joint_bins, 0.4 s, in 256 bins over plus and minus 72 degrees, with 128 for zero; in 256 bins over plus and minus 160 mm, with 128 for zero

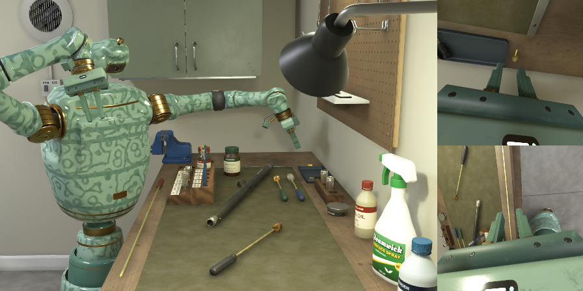R joints 142 55 -89 116 -115 125 -121, 427 -246 1222, 37 0 -93, -61 -76 -24, 24. L joints 128 87 -115 84 -132 91 11, 469 659 1005, 29 30 -91, -64 77 5, 28. Torso joints 286. Base. Camera 1545 -929 1397, -68 71 -20, 72 69 -1

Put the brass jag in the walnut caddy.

128 128 128 128 128 128 128 55 123 127 128 118 136 117 132 65 128 128 128 128
